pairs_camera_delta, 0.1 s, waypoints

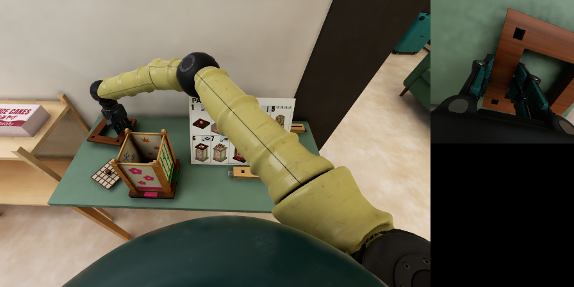R -449 -66 945, 1 61 79, -98 -14 12, 37. Base. Head -15 52. Camera 742, 0 -62 -78

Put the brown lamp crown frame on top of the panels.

position x=+0 y=-16 z=-22 rotation rx=-0.6 ry=-0.5 rz=-0.3 grip=-10 | base forward=+0 left=+0 turn_left=+0.0 | head pan=+0.3 tilt=-0.1
